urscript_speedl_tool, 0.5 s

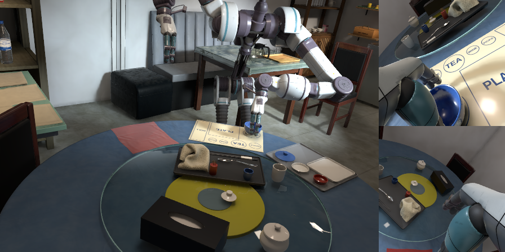R -63 351 1457, 0 100 0, 16 0 -99, 119, tips 21 -14 152, 30 130 154, 6 130 155. L 419 745 1620, 0 100 -1, 14 1 99, 119, tips 22 14 152, 30 -129 154, 6 -129 155. Base. Camera 794, 4 43 90, 100 -9 0

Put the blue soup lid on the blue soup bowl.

speedl(in_tool([0.000, 0.000, 0.000, 0.00, 0.00, 0.00]), a=5) # right
rq_move(0) # right
set_thumb([0.000, 0.000, 0.000]) # right
set_index([0.000, 0.000, 0.000]) # right
set_middle([0.000, 0.000, 0.000]) # right
speedl(in_tool([0.000, 0.000, -0.034, 0.00, 0.00, 0.00]), a=5) # left
rq_move(0) # left
set_thumb([0.000, 0.000, 0.000]) # left
set_index([0.000, 0.000, 0.000]) # left
set_middle([0.000, 0.000, 0.000]) # left
set_base([0.000, 0.000, 0.000])
